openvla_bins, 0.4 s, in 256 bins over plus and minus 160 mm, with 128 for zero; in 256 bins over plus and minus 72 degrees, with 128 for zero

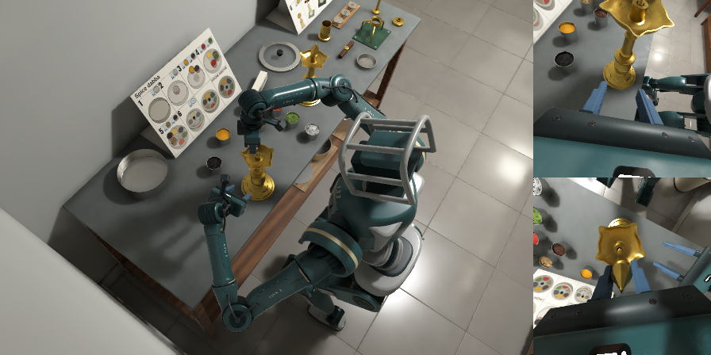R -43 -102 1330, -2 48 88, 1 88 -48, 31. L -88 50 1379, 33 -25 91, 88 43 -21, 51. Base. Camera 2201, 2 -48 -88

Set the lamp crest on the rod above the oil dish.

136 129 131 128 128 128 46 128 128 128 128 128 128 119 128 128 128
